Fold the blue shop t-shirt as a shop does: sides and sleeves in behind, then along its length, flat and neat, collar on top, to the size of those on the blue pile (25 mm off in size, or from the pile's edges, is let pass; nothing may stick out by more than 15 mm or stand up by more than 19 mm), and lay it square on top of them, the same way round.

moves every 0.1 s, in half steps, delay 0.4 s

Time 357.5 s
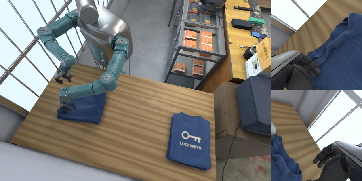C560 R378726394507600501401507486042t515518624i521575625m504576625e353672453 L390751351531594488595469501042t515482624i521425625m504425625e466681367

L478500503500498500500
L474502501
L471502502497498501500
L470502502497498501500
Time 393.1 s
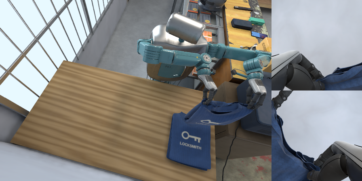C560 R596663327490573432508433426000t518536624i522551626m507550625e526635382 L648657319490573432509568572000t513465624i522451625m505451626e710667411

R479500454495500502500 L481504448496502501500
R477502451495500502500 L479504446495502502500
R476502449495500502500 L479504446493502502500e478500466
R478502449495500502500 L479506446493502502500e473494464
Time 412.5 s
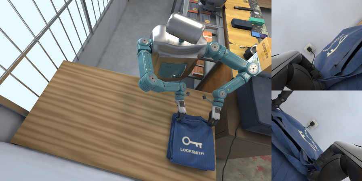C560 R587744334488588454510455411000t518535624i521550626m507550625e526679367 L640743323489588454518547586000t513465624i522452625m505451626e708694407

R506504519 L503506514
R504504518e502514501 L503506514
R503504516e497520501 L504504512
R503504514e496520501 L503504510
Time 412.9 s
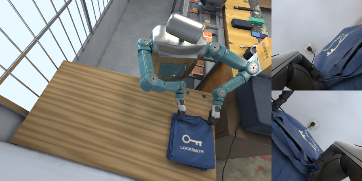C560 R587744337489588454510455411000t518535625i521550626m507550625e527680367 L641744326489588454518547586000t513464624i522452625m505451626e709694409

R502504511 L502504507
R501504509 L502502507
hold
hold
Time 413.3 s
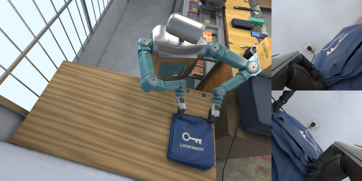C560 R588745341489588454510455411000t518535625i521550626m507550625e528683367 L642745328489588454518547586000t513465624i522452625m505451626e710694411

hold
hold
L500502500
hold
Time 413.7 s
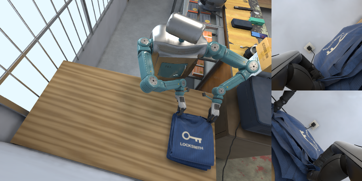C560 R589745342488588454510455411000t518535625i521550626m507550625e528684367 L642745330489588454518547586000t513465624i522452625m505450626e711694412

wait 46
R501502503503500499500t502537482i497475487m498490494 L502500501t507464482i496522487m501513492
R501500503504500499500t499519492i499494496m498501497 L501498503502500501500t504482493i498506496m500500497
R501498504504500499500t497497499i500512500m498514500 L501496504504500499500t502504500i500486501m500483501
R501496504504500499500t497488500i500519501m498518501 L502496505t502512500i500480500m501481499
R501496503t497485500i500519499m497518501 L502496505503500499500t503516501i500479500m501483499
R501496503503500499500t499489501i500512499m498510501 L501496503503500499500t501511501i500488500m500492499
R501496504503500499500t500497500i500503499m499503500 L501496503504500499500t500504500i500496500m500498500
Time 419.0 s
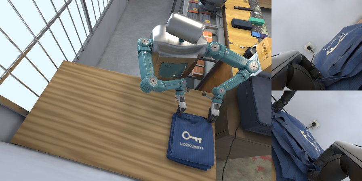C560 R589745343489589455510456411001t518536624i521552626m506552624e528684367 L642745330489589455518546587000t513463623i521450625m503447626e711693412

R499496504503500499500 L501496504i500501500
R501496503504500499500t500501500 L501496504503500499500t500499500
R501496503 L501496504503500499500
R501496503503500499500t500501500i500501500 L501496504503500499500
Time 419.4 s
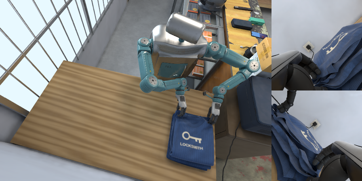C560 R589744344490590457510458410034t515523624i521571625m504571625e527684367 L643744331490590458519544588033t515477624i521429625m504429625e711693413

R501498504504500499500t500506499i500498500m500499500 L501496504504500499500
R501498509509500499500t501511498i500495499m500497499 L502498507509500499500
R503498514511498498500t501513497i500492498m500496499 L505500510511500498500
R503500516514498497500t501508498i500495499 L505500515514500497500
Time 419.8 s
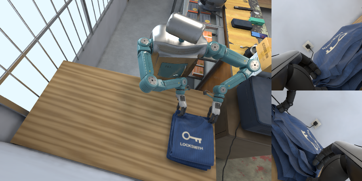C560 R589743345490591459510460409032t515523624i521570625m504571625e527683367 L643743332490591460519542589031t515476624i521430625m504430625e711692413

R503500516514498497500t500501500i500499500m500499500 L505500515515500495500
R502502513514498497500t499497501i500502501 L503500514515500495500
R503500514514498497500t499495502m500500501 L503500514514500497500
R503500514516498497500i500502501 L503500514514500497500
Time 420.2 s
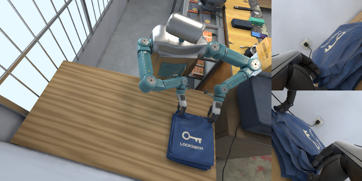C560 R590743347491594466510466406016t516535622i521564624m504567624e525683367 L643743334491594466519535592031t515476624i521430625m504430625e712690413

R503500514516498497500t499491502i500505501m500503501e490496498 L506500513516500497500
R502502513514498497500i500504501e492496499 L506500513516500497500e499488496
R502500513514498497500 L504500512514500497500e499488496
R503496510510500497500 L501496509510500497500e499492496
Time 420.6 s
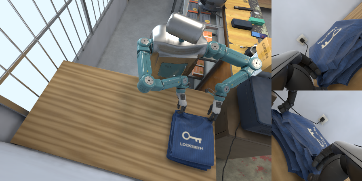C560 R591743351494597476510476403019t516532623i521565624m504567625e523684367 L644743338494597476520525595031t515476624i521430625m504430625e712689413

R501492504504500499500 L501492504
R499482502503500499500 L502484501503500499500
R499474502504500499500 L502474501504500499500
R499468502506500500500 L499466502505500498500
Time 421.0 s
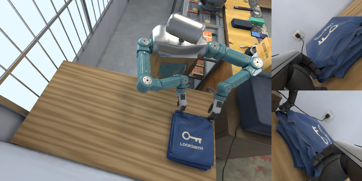C560 R591743354497599486511487402030t515525625i521570626m504570625e521683367 L645743341496599486521514597031t515476624i521430625m504430625e712686413

R500462500507500498500 L500460500507500498500
R499456497507500498500 L501456498507500498500
R498452495507500498500 L499452496507500498500
R496448492510502497500e484468503 L498450493510500497500
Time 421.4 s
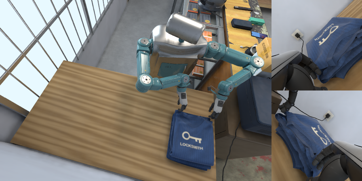C560 R591739355497599489511490401030t515524625i521570626m504570625e520682367 L646739342497599489521511597031t515476624i521430625m504430625e712685413

R496448488510502497500 L498448487510500497500
R495446483510502497500 L495446483510500497500
R495448479510502497500 L495448479510500497500
R494448476510504497500 L494448476510500497500
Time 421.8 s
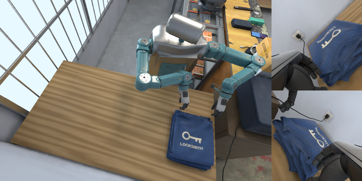C560 R591730354498600495511495401030t515524625i521570626m504570625e517677367 L646729341499600494521506598031t515476624i521430625m504430625e712682411

R494450475509504499500 L494450475510500497500
R494452475509504499500 L494450475509500499500
R493454474509504499500 L493454474509500499500e476474466
R493458474507504498500 L493458474509500499500
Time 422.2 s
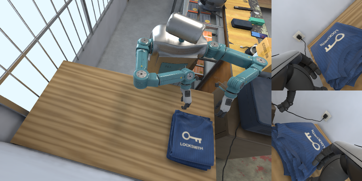C560 R590718351501600502509502400030t515524625i521570626m504570625e514672367 L645718338501600502521498598031t515476624i521430625m504430625e709678405

R494464475507502498500 L494464476507500498500
R497470480507502498500 L495470479505498498500
R497474484504502499500 L496476482503498497500
R498482489503502499500 L498482489503500499500
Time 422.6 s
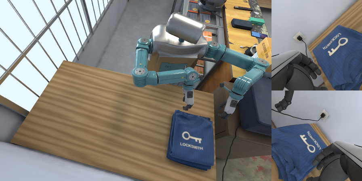C560 R589708346502600509506508401030t515524625i521570626m504570625e513667368 L644707332502600509521491597031t515476624i521430625m504430625e704674398

R498490493 L498488493
R499496496
hold
hold
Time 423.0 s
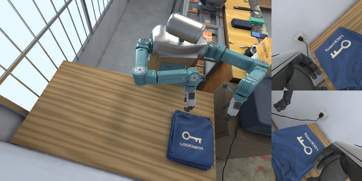C560 R588701342503599513505513401030t515524625i521570626m504570625e513665369 L642701328503599513520487597031t515476624i521430625m504430625e700670392

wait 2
R501504503 L499504502
R501510503497500501500e497496501 L499510504497500501500
R503518503493502502500 L498518506495502502500
R504526506491502501500 L499526508491502501500
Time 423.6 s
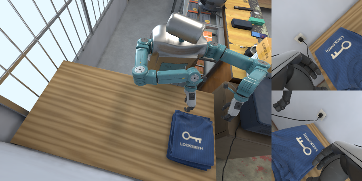C560 R588701341504599513504513401030t515524625i521570626m504570625e513664369 L642700328503599513520487597031t515476624i521430625m504430625e699670391

R505534510489500500500 L499534508489502502500
R505540510485500501500 L498540510486502503500
R507544511483502500500 L498544512483502505500
R509548512483502500500 L497548514483502505500
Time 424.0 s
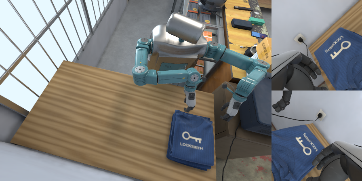C560 R588703342503599510503510401030t515524625i521570626m504570625e513664369 L642703329502599510521489597031t515476624i521430625m504430625e700671392

R509552512482502502500 L497552514483504505500
R507552511482502502500 L497552514483504505500
R508552514482502502500e518518496 L498552516483502506500
R508550514483502500500 L496550516483502506500
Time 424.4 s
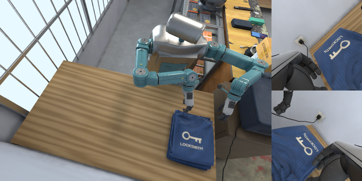C560 R589712343503600499503499400030t515524625i521570626m504570625e514668368 L642712330500600499523501597031t515476624i521430625m504430625e704675397

R507546511485502501500 L497546514483504505500
R507542511487502502500 L498542512486504503500
R505536508487500502500 L498536510489502502500e508508518
R505530508489500500500 L497532509489502502500
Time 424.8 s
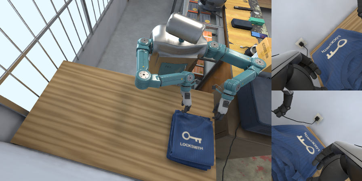C560 R591723345501599485501485401030t515524625i521570626m504570625e517672367 L641723333496599487524514596031t515476624i521430625m504430625e709681404

R502522505493502502500 L498522506
R501514503496500501500 L501514504496500501500
L499506502497500501500
hold
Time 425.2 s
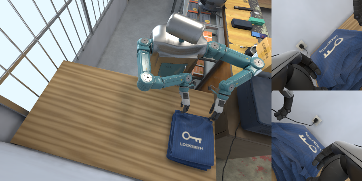C560 R592732347500597475501475403030t515524625i521570626m504570625e521677367 L640731335494597477526524593031t515476624i521430625m504430625e711685409

R500502500
hold
R500500500
hold
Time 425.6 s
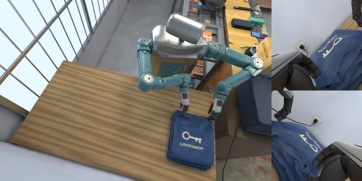C560 R593734347500596473501473404030t515524625i521570626m504570625e523679367 L640734336493596474526527592031t515476624i521430625m504430625e711686411

hold
R498500499
hold
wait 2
R499500497500502500500 L501502498
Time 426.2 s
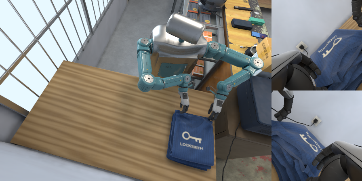C560 R592734347500596473501473404030t515524625i521570626m504570625e523680367 L640734336493596474526527593031t515476624i521430625m504430625e711686411

R499504496 L499506496
R498508493502504501500 L498510493
R496510488502504501500 L497512490503500499500
R495512485502506501500e500500500 L496516488
R493516485503506499500 L497518486503500499500
R495516485503506499500 L497520486503500499500
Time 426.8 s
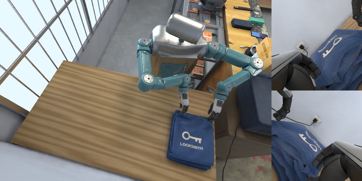C560 R592735347500596473500473404030t515524625i521570626m504570625e523680367 L640735335493596474526527593031t515476624i521430625m504430625e711686411

R495518485502508501500 L497520486504500499500
R497520486504506501500 L497520486
R498522489504504499500 L498518489504500499500
R497520490504502499500 L498516489
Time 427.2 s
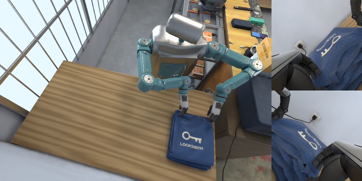C560 R591737344499597474496474403030t515524625i521570626m504570625e523681367 L639738333493597475527526593031t515476624i521430625m504430625e710687408

R497516490503500499500 L497512490503500499500
R498512493503498499500 L498510493503500499500
R499508497 L499506496
R500504500
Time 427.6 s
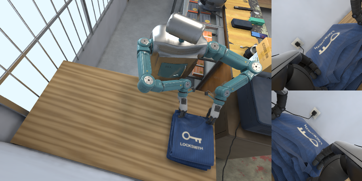C560 R590742341498597477492477403030t515524625i521570626m504570625e523683367 L639742330494597478527523594031t515476624i521430625m504430625e708689405

hold
hold
hold
Rt501507500i500494500m500495500 L499504502t500496500i500504500m500505500
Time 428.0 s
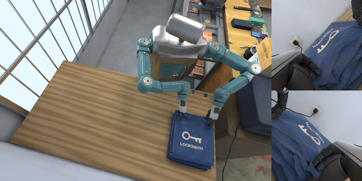C560 R590744340498598479492479403030t515524625i521570626m504570625e522685367 L638744329494598480527521594031t515476624i521430625m504430625e707690403

R500502500497500501500 L501506503497500501500
R499502502t500507500i500494500m500495500 L501506503496500501500t500496500i500504500m500505500
R501502503496500501500t500506500i500494500m500495500 L501506503t500496500i500504500m500505500
R499502502t500506500i500494500m500495500 L501504503497500501500t500496500i500504500m500505500
R499502502496500501500t500506500i500494500m500495500 L501502503496500501500t500496500i500505500m500506500
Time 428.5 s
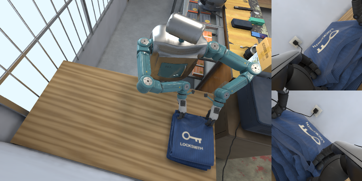C560 R590745340498598479492479403028t515526625i521568626m504569625e522685367 L638745329494598480527521594029t515475624i521431625m504431625e707690403

R499502502t500506500i500493500m500494500 L501502503496500501500t500496500i500505500m500506500
R501502503496500501500t500507499i500493499m500494499 L501502503497500501500t500496500i500505500m500506500
R499502502t500507499i500492499m500494499 L501502503497500503500t500496500i500505500m500506499
R499502502497500501500t500508499i500492498m500494499 Lt500496500i500505500m500506499
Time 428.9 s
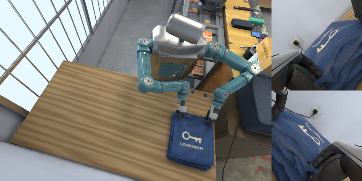C560 R590745340498597476492476403013t515533625i521560626m504562626e522685367 L638746329494597477527523593018t515470624i521436625m504437626e707691404

R500502500498500499500t500504499i499497499 L499500502498500499500t499495500i500506500m500506500
R500502500m501494500 L500500500t499495500i500506500m500505500
Rm501494499 L500502500t500494499i500507499m500506499
Rm500493499 Lt500493499i500508498m500506499
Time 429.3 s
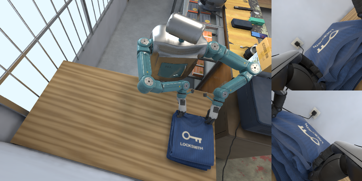C560 R590745341498596474492473404004t515537625i522556627m504557625e523686367 L638746330492596475526527593008t516466624i521442626m504444626e708691405

Rt501512496i500492497m500496497 Lt501490497i499508497m500505497
Rt503528489i499482493m501491495 Lt503475490i498517492m501510494
Rt505540480i498474487m501487492 Lt505461480i496526487m502515491
Rt505543476i496472485m501485491 Lt506458477i498529484m502516491
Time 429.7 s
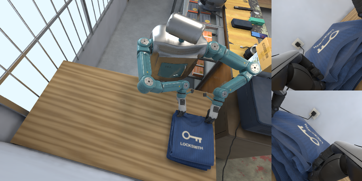C560 R590745341498596473492472404003t515536626i521555626m504553627e523686367 L638746330493596474527527592001t515464625i522446626m504448627e708691405

hold
Rm504486492
Rm501485492 Li496529484
Li496530484
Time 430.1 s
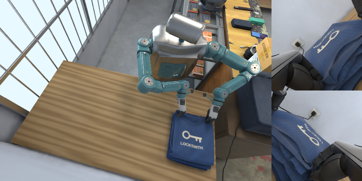C560 R590745341498596472492472404000t516538625i523554626m503553626e523686367 L638746330493596474527527592000t514462625i518447626m503450626e708691405

hold
hold
Lm501512493
Lt504458477
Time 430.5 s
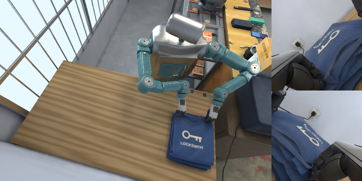C560 R590745341498596472492472404000t514538625i521554626m502552626e523686367 L638746330493596474527527592000t517462625i522448626m504454624e708691406

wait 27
R502500501500500500500 L500498500499500502500
R501496503e506490500 L500494500
R501490503497500501500 L501490503497500501500
R501486504496500501500 L501484503496500501500
R502484507496500501500 L502482505494500500500
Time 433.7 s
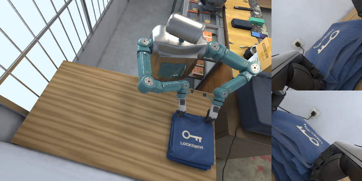C560 R590745341498596472492472404000t515538625i521554626m505553626e523686367 L638746330493596474527527592000t517462625i522448626m505454625e708691406

R503482510496500501500 L504480508493500502500
R504484512496500501500 L503482510
R504486512496500501500 L502486511497500501500
R503490510496500501500 L502490507497500501500
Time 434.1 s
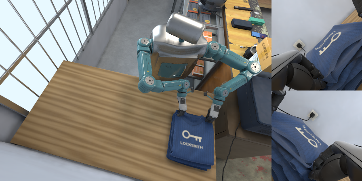C560 R590743341498595470492470405000t515539625i521554626m505553626e524684367 L638743330492595471526530592000t517462625i522448626m505454625e709691407

R502494507 L502494507497500501500
hold
hold
hold
